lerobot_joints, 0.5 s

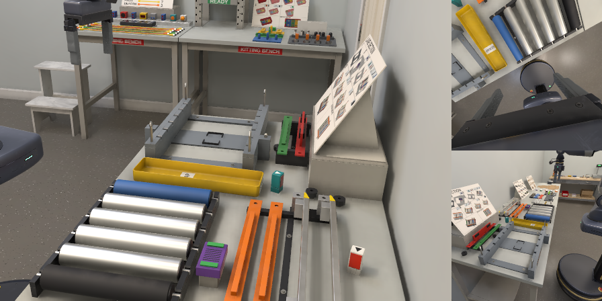R joints -8 14 72 0 94 8, 456 53 403, 0 0 -100, 0 -100 0, 110. Torso joints 570. Base. Camera 1151 -843 666, -34 84 -42, 92 38 3
{"j1.pos": -7.6, "j2.pos": 14.5, "j3.pos": 72.0, "j4.pos": 0.0, "j5.pos": 93.6, "j6.pos": 7.6, "grip.pos": 100, "t1.pos": 570.2, "forward.pos": 0.0, "left.pos": 0.0, "turn_left.pos": 0.0}

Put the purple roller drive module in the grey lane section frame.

{"j1.pos": -7.6, "j2.pos": 14.5, "j3.pos": 71.9, "j4.pos": 0.0, "j5.pos": 93.6, "j6.pos": 7.6, "grip.pos": 100, "t1.pos": 570.2, "forward.pos": 68.2, "left.pos": 13.9, "turn_left.pos": 3.7}
